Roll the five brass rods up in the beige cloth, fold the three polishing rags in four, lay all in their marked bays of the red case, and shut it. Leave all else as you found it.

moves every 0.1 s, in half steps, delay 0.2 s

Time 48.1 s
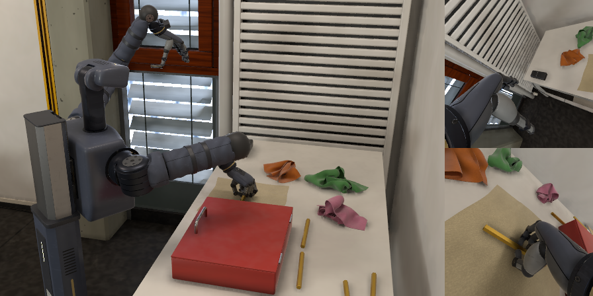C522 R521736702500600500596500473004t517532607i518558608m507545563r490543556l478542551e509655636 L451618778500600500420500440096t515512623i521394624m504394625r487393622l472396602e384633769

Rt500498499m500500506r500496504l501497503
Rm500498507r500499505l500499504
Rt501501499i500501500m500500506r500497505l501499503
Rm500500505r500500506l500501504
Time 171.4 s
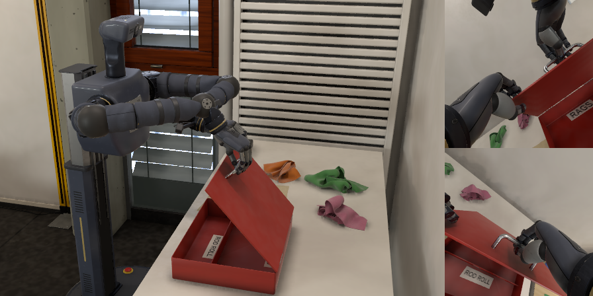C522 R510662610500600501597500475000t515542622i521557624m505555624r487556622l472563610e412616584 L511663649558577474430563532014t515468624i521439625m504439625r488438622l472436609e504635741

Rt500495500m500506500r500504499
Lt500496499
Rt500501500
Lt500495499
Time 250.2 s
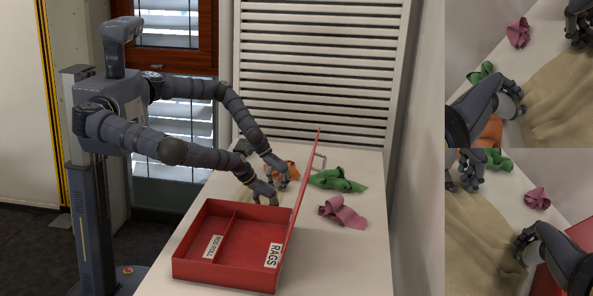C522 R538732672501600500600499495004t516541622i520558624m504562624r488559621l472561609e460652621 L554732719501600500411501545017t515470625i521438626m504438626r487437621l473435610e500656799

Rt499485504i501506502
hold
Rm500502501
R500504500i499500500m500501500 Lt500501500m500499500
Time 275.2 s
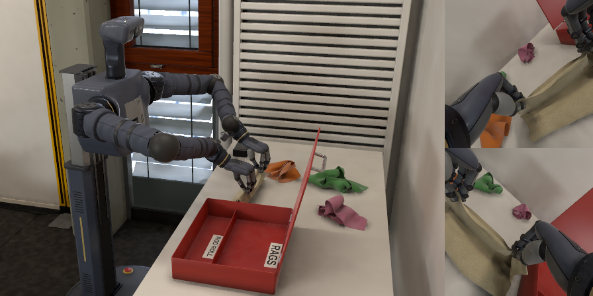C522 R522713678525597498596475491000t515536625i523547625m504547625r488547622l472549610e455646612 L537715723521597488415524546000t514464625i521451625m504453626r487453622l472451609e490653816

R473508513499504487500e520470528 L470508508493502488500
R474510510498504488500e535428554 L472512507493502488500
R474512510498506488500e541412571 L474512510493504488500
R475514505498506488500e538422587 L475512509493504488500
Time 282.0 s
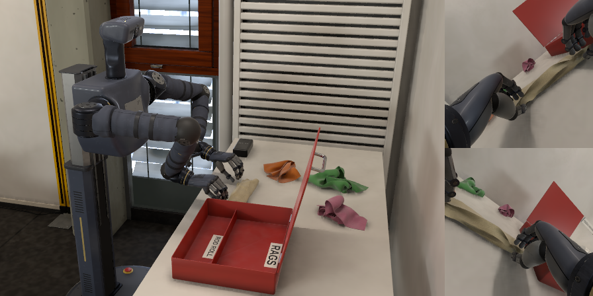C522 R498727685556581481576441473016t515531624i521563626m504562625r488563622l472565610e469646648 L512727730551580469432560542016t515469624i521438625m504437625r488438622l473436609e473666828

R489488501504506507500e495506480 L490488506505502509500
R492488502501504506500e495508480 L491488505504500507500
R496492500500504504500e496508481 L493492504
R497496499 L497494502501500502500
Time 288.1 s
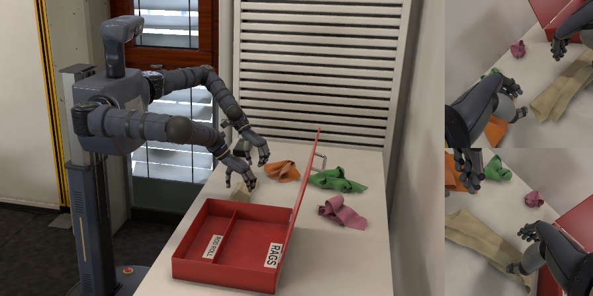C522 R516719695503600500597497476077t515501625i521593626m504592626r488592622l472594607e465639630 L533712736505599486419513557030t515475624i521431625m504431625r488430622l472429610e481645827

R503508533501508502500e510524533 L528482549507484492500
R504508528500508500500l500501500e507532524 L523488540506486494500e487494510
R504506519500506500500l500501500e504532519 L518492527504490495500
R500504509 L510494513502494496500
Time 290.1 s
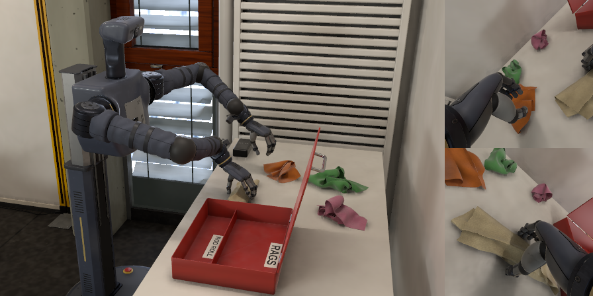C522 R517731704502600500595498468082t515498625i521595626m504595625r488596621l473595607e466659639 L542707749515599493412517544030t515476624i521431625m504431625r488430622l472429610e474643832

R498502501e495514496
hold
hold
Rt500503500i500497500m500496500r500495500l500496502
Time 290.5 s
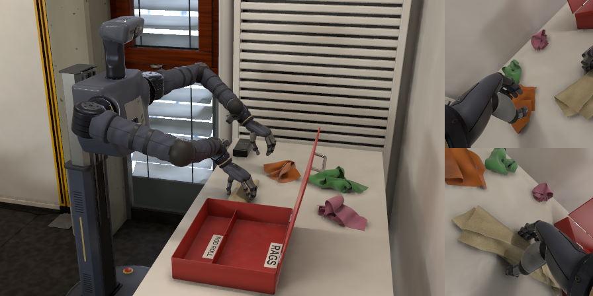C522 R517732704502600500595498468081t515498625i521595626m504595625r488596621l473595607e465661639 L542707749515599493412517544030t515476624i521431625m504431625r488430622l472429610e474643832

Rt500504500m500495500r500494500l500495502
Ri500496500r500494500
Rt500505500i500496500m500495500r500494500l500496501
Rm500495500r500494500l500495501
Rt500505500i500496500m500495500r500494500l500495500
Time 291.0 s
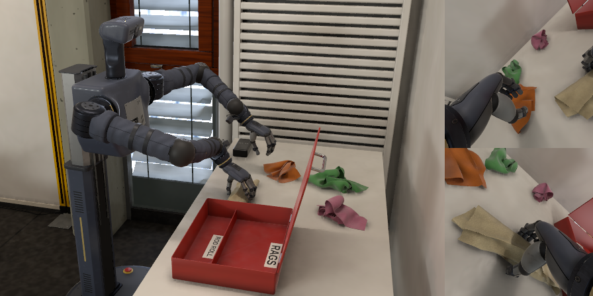C522 R517732704502600500595498468076t515500624i521591626m504591625r488590621l473591609e465661639 L541707749515599492412517544030t515476624i521431625m504431625r488430622l472429610e474643832

Rt500505500i500496500m500495500r500495500l500496500
Rt500506500i500496500m500495500r500495500l500496500
Ri500496500m500495500r500495500l500496500
Rt500506500i500496500m500495500r500495500l500496500
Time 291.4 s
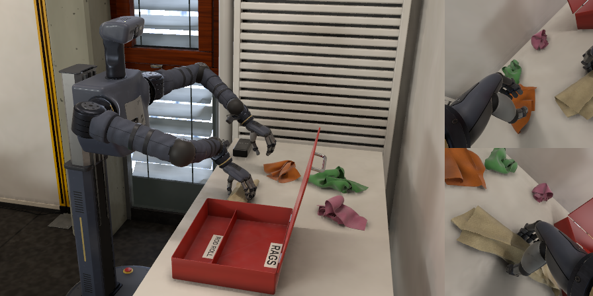C522 R518732704502600500595498468070t515503624i521588626m504588626r488584621l473584609e465661639 L542707749515599493412517544030t515476624i521431625m504431625r488430622l472429610e474643832

Rt500506500i500496500m500495500r500495500l500496500
Ri500496500m500495500r500495500l500496500
Rt500506501i500495500m500495500r500495500l500496500
Rm500494500r500495500l500496500
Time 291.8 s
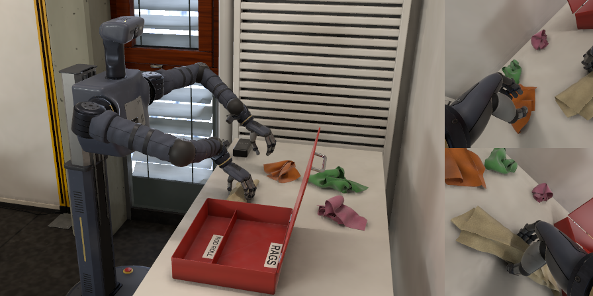C522 R518732704502600500595498468065t515505624i521585626m504585626r488581621l473579609e465661639 L542707749515599493412517544030t515476624i521431625m504431625r488430622l472429610e474643832

Rt500502500r500495500l500496500
Rt501500500i500496500m501494499r500495500l500496500
Ri500495500m501499499r500495500l500496500
Rt500501500r500495500l500496500
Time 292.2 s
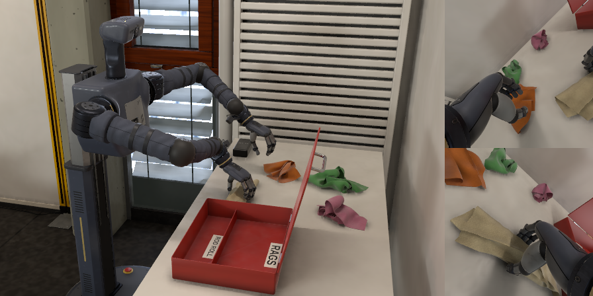C522 R518732704502600500595498468064t515504624i521583626m503583626r488579622l473574609e465661639 L542707749515599493412517544030t515476624i521431625m504431625r488430622l472429610e474643832

Ri500495500r500495500l500495500
Rl500495500
Rr500494500l500495500
Ri500495500l500495500
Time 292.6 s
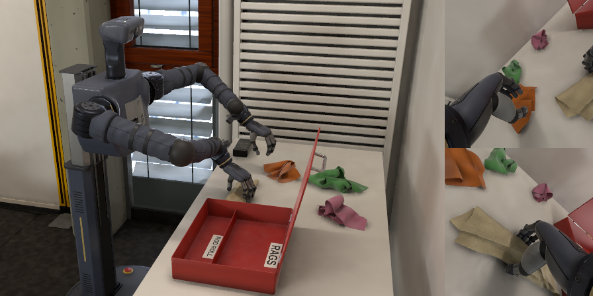C522 R518732704502600500595498468065t515502624i521582626m504582625r487577622l473569609e465661639 L542707749515599493412517544030t515476624i521431625m504431625r488430622l472429610e474643832

Rr500494500l500495500
Rr500499499l500495500
Ri500495499l500494500
Rl500494500
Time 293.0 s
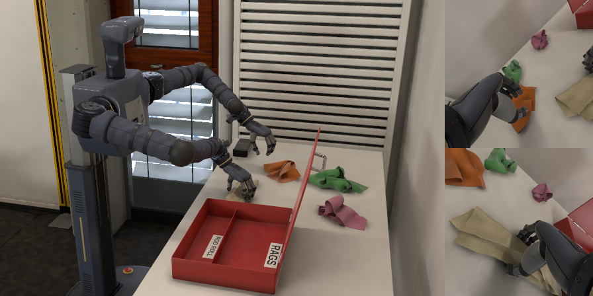C522 R518732704503600500595497468065t515501624i521580626m504582625r487575622l473563610e465661639 L542707749515599493412517544030t515476624i521431625m504431625r488430622l472429610e474643832

Rt500505500i500499499l499505501
Rt500510501i500496500m500499500l500519500
Rt500514501i500494500m500497500
Ri500493500l501512499
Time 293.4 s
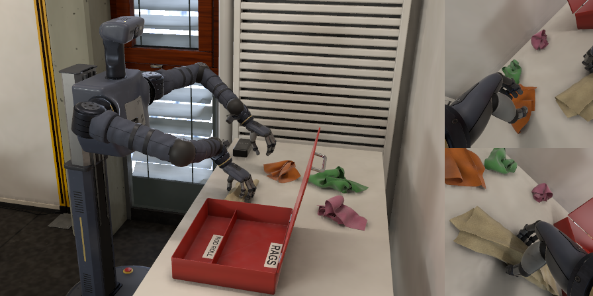C522 R518732704502600500595498468065t515502624i521581625m504582625r487576621l472562610e465661639 L542707749515599493412517544030t515476624i521431625m504431625r488430622l472429610e474643832

hold
Rt500512500
hold
hold
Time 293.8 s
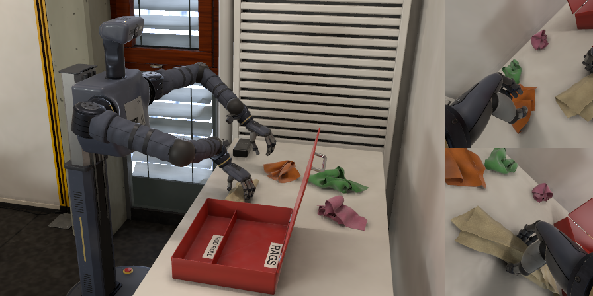C522 R517732704502600500595498468061t515504625i521581625m504581625r487577621l473578610e465661639 L541707749515599492412517544030t515476624i521431625m504431625r488430622l472429610e474643832

Rt501519499i500489499m500496499
Rt501522498i500487498m500495499r501498500
Rt501522498l500499500
Rt501521497i500486498m500494499r500498500l500496500
Rt501521497i500485498m500494499r500498500l500495500
Rm500493499
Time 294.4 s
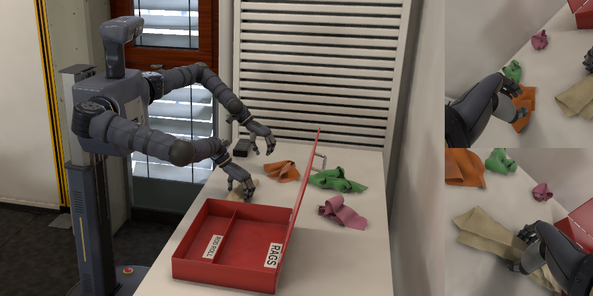C522 R517732704502600500595498468053t516510624i521579625m504578625r488575621l473577610e465661639 L541707749515599492412517544030t515476624i521431625m504431625r488430622l472429610e474643832

Rr500498500
Ri500485498r500498500
Rl500499500
R499502498499500498500r500498500
R497502499498500497500t500522497
R498502501499500494500r500497500
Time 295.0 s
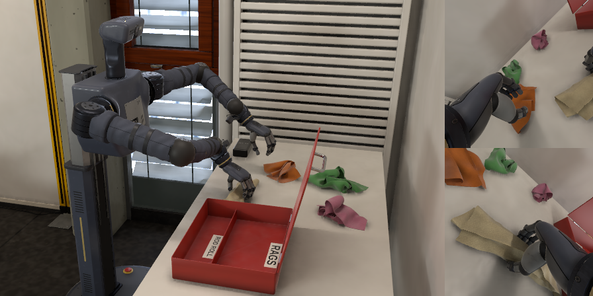C522 R517732704503600500595498468052t516510624i521578625m504577625r488574622l473572610e465661639 L541707749515599492412517544030t515476624i521431625m504431625r488430622l472429610e474643832

R498500501498500492500i500485498m500494499l500499500
R497498499497500490500
R497498499496500489500t501522497m500494499r500497499e496514500
R498498501496500489500m500494499r500497499e493522500
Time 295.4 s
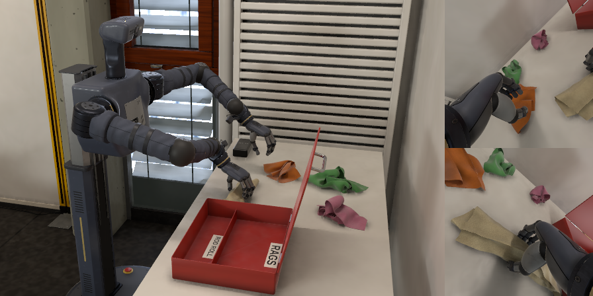C522 R517731704507600498594493467051t516511624i521577625m504576625r487573622l473572610e465661639 L541707749515599492412517544030t515476624i521431625m504431625r488430622l472429610e474643832

R498498501496498489500t500521498l500499500
R497498499496500489500t500514499i500490499m500496500r500499500l500498500e496516500
R497498499496500489500t499507499i500493499l500497500
R498498501496500489500t500508499i500493499
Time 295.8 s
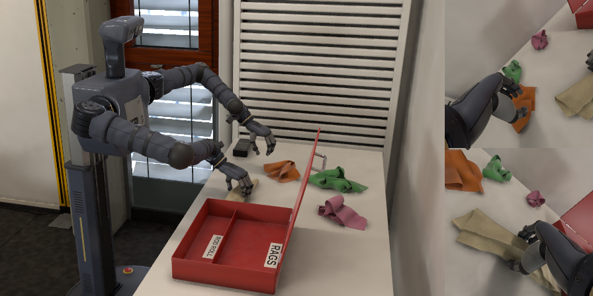C522 R517730704516599495593483468045t516514624i521574625m504573624r487570621l473571610e464664639 L541707749515599493412517544030t515476624i521431625m504431625r488430622l472429610e474643832

R498496501496500489500i499492499l500498500e497510502
R497496499496500489500m500498500
R497496499498500488500t500509499m500498500l500498500
R498498501499500489500t500508499i500496499m500497500l500498500e504494507
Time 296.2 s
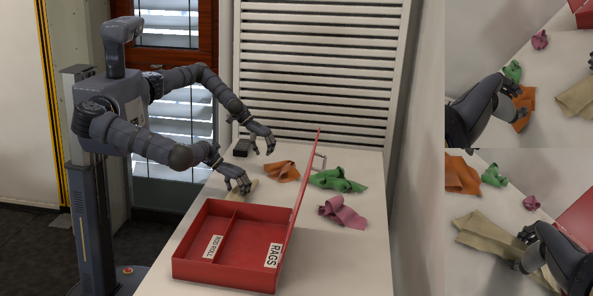C522 R517730704525597492591474469041t516514624i521570625m504571625r487570621l473568610e464667640 L542707749515599492412517544030t515476624i521431625m504431625r488430622l472429610e474643832

R498498501497500490500t500509499i500496499l500498500e510482513
R498496501495500491500m500498500l500498500e510480513
R499498498496500493500t500505500i500497500e508482509
R501500497499500494500t500503500l500498500
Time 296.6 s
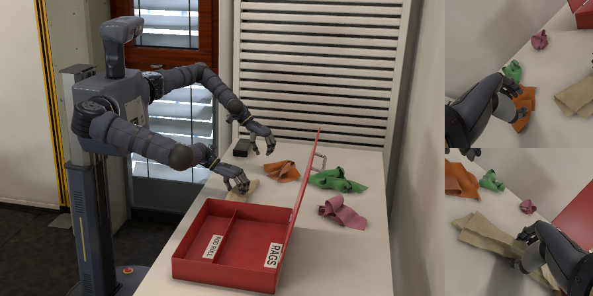C522 R516729704532594490589466469034t516518624i521566625m504568625r487570621l473566610e464665642 L541707749515599493412517544030t515476624i521431625m504431625r488430622l472429610e474643832

Rt500502500
Rr500501500l500498500
Rt499502500
Ri500499500
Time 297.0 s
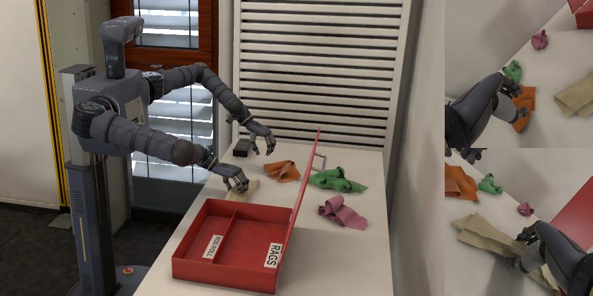C522 R516728704537592489587462470031t516519624i521564625m504567625r487570621l473564610e465663643 L541707749515599492412517544030t515476624i521431625m504431625r488430622l472429610e474643832

Rt499501500
hold
Rr500501500
hold
hold
R500500500
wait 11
R498500501501500506500i501500500r500501500l499501500
R494498501504500511500t500501500i500505500m500504501r500502500l499506500e497504490
R492496502504500516500t500499500i500509500m500507501r500504500l500511500e492514482
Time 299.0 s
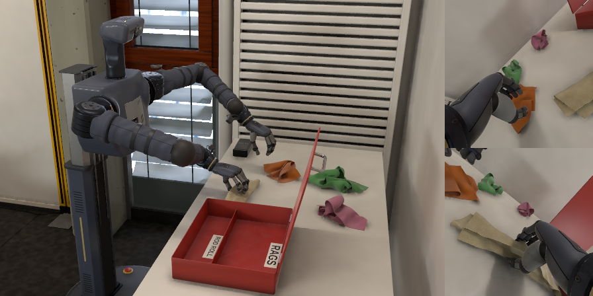C522 R516728704536592489587462470033t515518624i521565625m504567625r487572621l473563610e465663643 L542707749515599492412517544030t515476624i521431625m504431625r488430622l472429610e474643832

R492496502506500519500t500498500i500510500m500509500l500511500
R497494499508500523500i500507500l500511500e500488488
R502492499508500523500
R503490501507500521500
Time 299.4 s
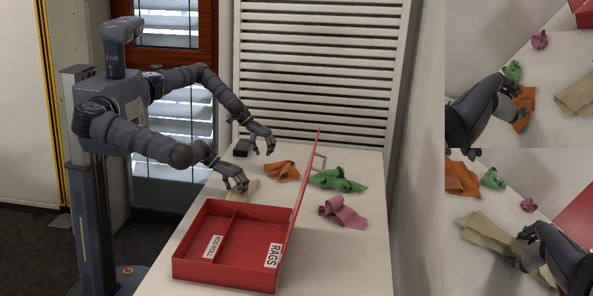C522 R514728705525596492591473469040t515519624i521573625m504573625r487576621l473572610e464665640 L542707749515599492412517544030t515476624i521431625m504431625r488430622l472429610e474643832

R502492499507500521500
R503492498507500524500
R502492499507500524500
R496490500508500523500
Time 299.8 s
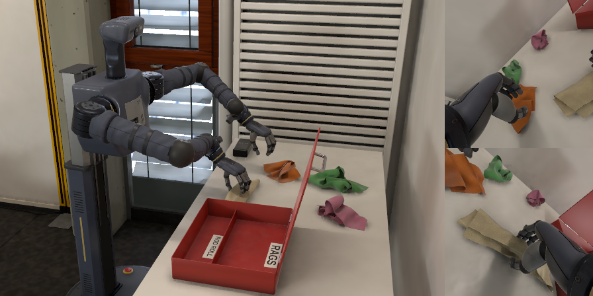C522 R514726705509600498594491468044t515518624i521576625m504577625r487576621l472579610e465662638 L542707749515599492412517544030t515476624i521431625m504431625r488430622l472429610e474643832

R491490500507500521500
R489494501504500516500
R488496502504500511500
R486498503504500507500
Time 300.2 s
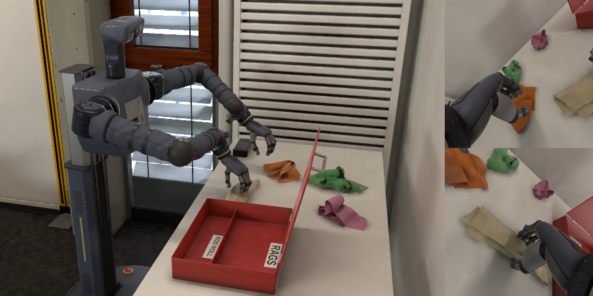C522 R513725705491600504594510468044t515518624i521577625m504577625r487576621l472579610e465660637 L542707749515599492412517544030t515476624i521431625m504431625r488430622l472429610e474643832

R486500503502500503500e496514498
R484500504500500504500e496516500
R484500504500500504500i500499500
R485500506
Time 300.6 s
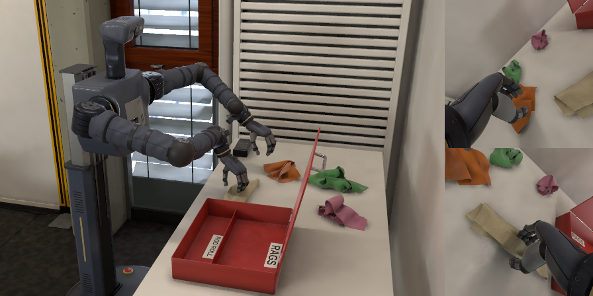C522 R510724706485599506593516468044t515518624i521577625m504577625r487576621l472579610e464661636 L542707749515599492412517544030t515476624i521431625m504431625r488430622l472429610e474643832

R484500504502500503500
R482498505
R482498505500500504500i500497499
R486500503
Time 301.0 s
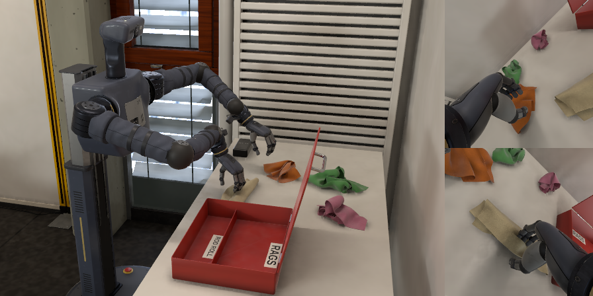C522 R506724707482598507593519468045t515517624i521578626m504577625r487576621l472579610e464662636 L542707749515599492412517544030t515476624i521431625m504431625r488430622l472429610e474643832

R490500503501500502500
hold
Ri500501500
hold
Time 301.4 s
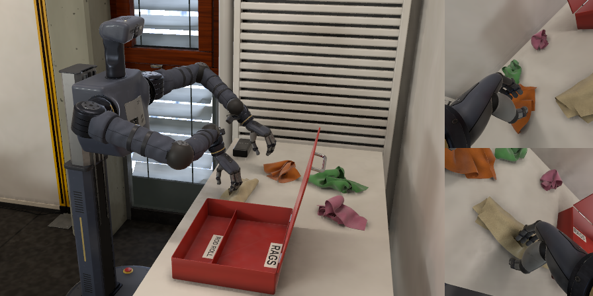C522 R503724708480598507592521468044t515517624i521575625m504577625r487576621l472579610e464662636 L542707749515599492412517544030t515476624i521431625m504431625r488430622l472429610e474643832

R500500500
hold
hold
R500504500
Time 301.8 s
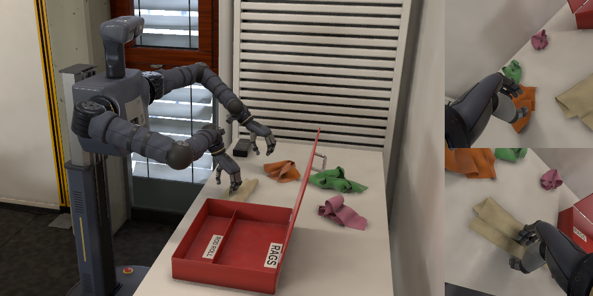C522 R503724708480598507592521468044t515517624i521576625m504577625r487576621l472579610e464663636 L542707749515599492412517544030t515476624i521431625m504431625r488430622l472429610e474643832

R500508500
R500510500
R500512500
R497514499
R497514499
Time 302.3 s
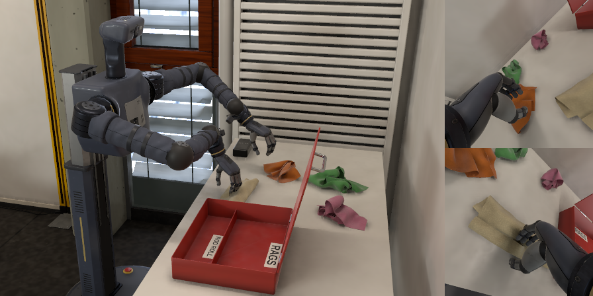C522 R503725708480598507592521468044t515517624i521576625m504577625r487576621l472579610e464663636 L542707749515599492412517544030t515476624i521431625m504431625r488430622l472429610e474643832

R496514500
R494514501
R494510501i500500501
R492508502m499502502
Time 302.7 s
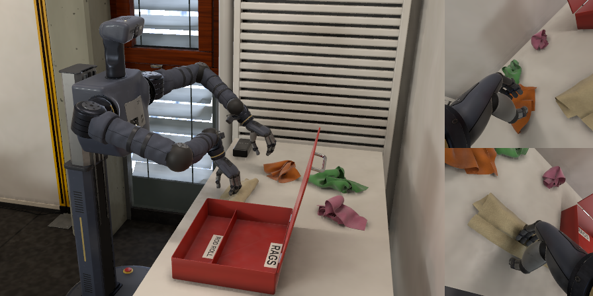C522 R503728708480598507592521468043t515517624i521576625m504575624r487576621l472579610e463665636 L542707749515599492412517544030t515476624i521431625m504431625r488430622l472429610e474643832

R488506502
R481506504m499503502
R480506505
R476504507
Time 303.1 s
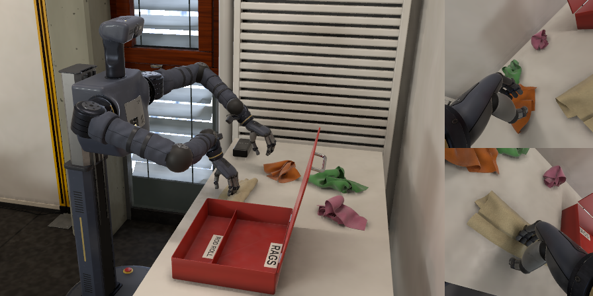C522 R501729709481598507593520468043t515517624i521576626m504575625r487576621l472579610e463665637 L541707749515599492412517544030t515476624i521431625m504431625r488430622l472429610e474643832

R476500507
R474500508500498500500m501499499
R474500508499500498500
R473500509499500498500
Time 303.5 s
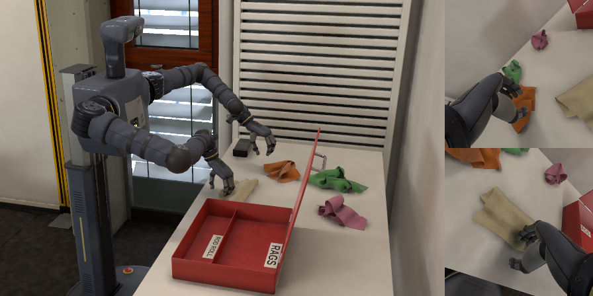C522 R496730710481598507592521468044t515517624i521576626m503577626r487576621l472579610e463666637 L542707749515599492412517544030t515476624i521431625m504431625r488430622l472429610e474643832

R473500509499500498500
R474498508498500497500
R479496507500500496500
R482492505499500494500
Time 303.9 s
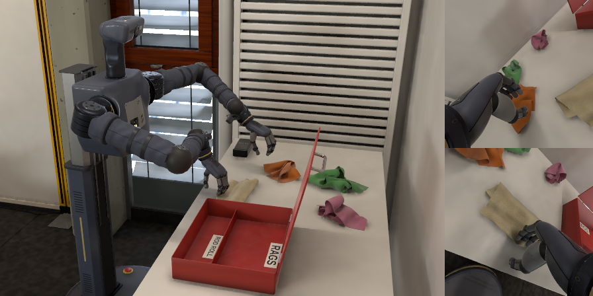C522 R490730712482598506593519468044t515517624i521576626m504576625r487576621l472579610e463667637 L542707749515599492412517544030t515476624i521431625m504431625r488430622l472429610e474643832

R486482503498500492500e502500508
R489474504496500493500e504496507
R491474505497500495500
R495480503498500497500
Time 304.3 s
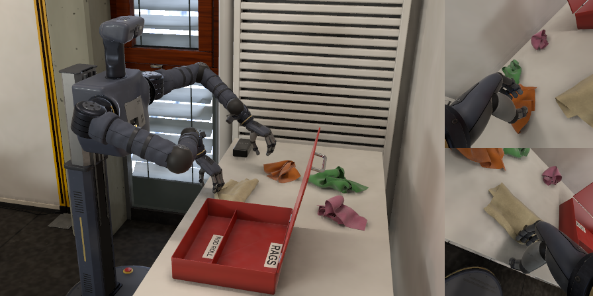C522 R486728713487599505594514468044t515517624i521576626m504576625r487576621l472579610e463667639 L542707749515599492412517544030t515476624i521431625m504431625r488430622l472429610e474643832

R497488499
hold
hold
hold
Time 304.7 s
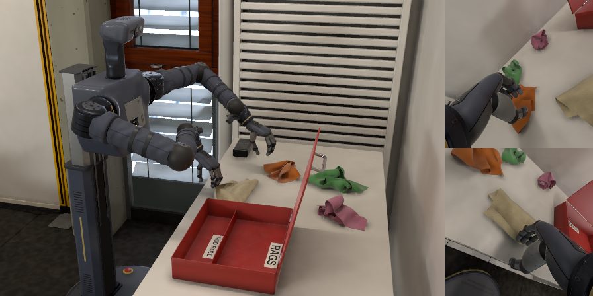C522 R485723714490599504594511468044t515517624i521576626m504576625r487576621l472579610e464665640 L542707749515599492412517544030t515476624i521431625m504431625r488430622l472429610e474643832

hold
hold
R500500500
hold
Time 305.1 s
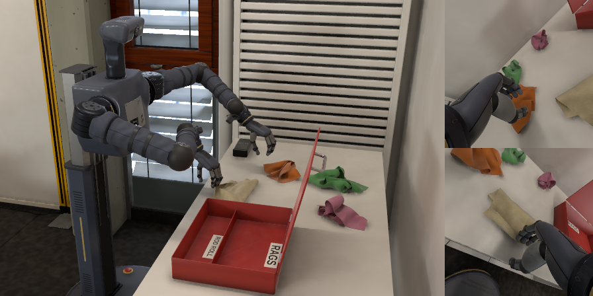C522 R485723714490599504594511468044t515517624i521576626m504576625r487576621l472579610e464665639 L542707749515599492412517544030t515476624i521431625m504431625r488430622l472429610e474643832

hold
hold
R514496497501500497500t500495500i500505500m500505500r500505500l500505500
R527490491500500496500t500487500i500513500m500513500r500514500l500512499
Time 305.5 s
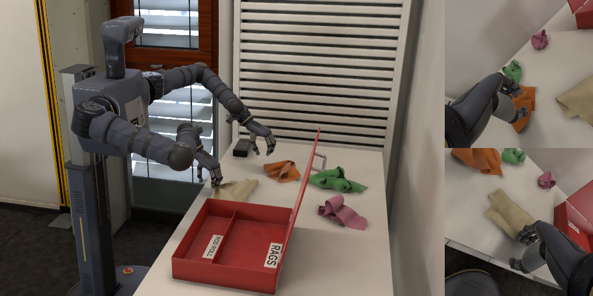C522 R485723714490599504594511468044t515517624i521576626m504576625r487576621l472579610e464665640 L542707749515599492412517544030t515476624i521431625m504431625r488430622l472429610e474643832

R542486485498500497500t500487500i500513500m500513500l500512499
R553484484497502495500t500490500
R559486482499502494500r500503500l500502499
R556492482499502494500
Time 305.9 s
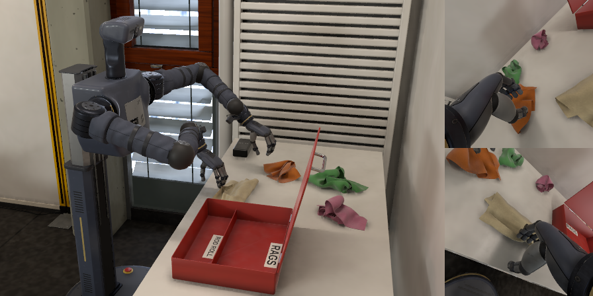C522 R491722712492600503594509468064t515507624i521587626m504587625r487588621l472590609e464663638 L542707749515599492412517544030t515476624i521431625m504431625r488430622l472429610e474643832

R554496481499502494500
R555500483498500492500
R555502483498500492500e499502498
R553504484499502494500
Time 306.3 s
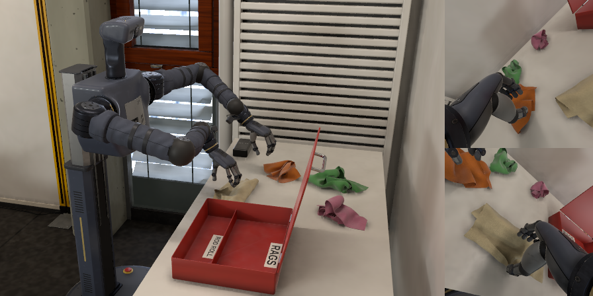C522 R504720708496600502594504466072t515503624i521590626m504590625r487590621l473589609e465659637 L542707749515599493412517544030t515476624i521431625m504431625r488430622l472429610e474643832

R540508486500502496500
R526510492498500497500
R513514495498500497500
R506520499
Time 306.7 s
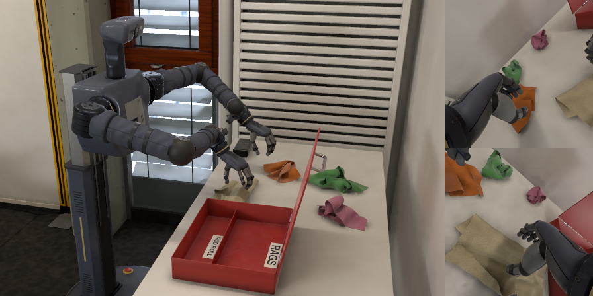C522 R515721704500600501594500465072t515503624i521590626m504590625r487590621l473588609e465659637 L542707749515599493412517544030t515476624i521431625m504431625r488430622l472429610e474643832

R504526500
R502528499
R501526497
R500522500
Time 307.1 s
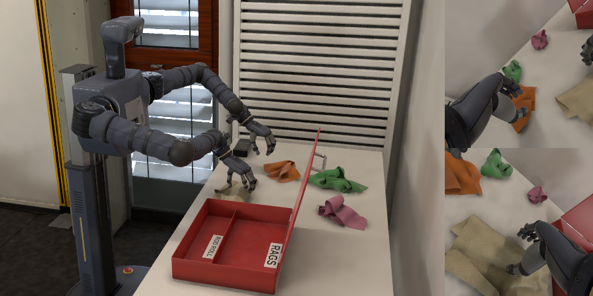C522 R517725704502600500594498465072t515503624i521590626m504590625r487590621l473588609e465661638 L542707749515599492412517544030t515476624i521431625m504431625r488430622l472429610e474643832

R500516500
R500514500
R500512500
R500512500
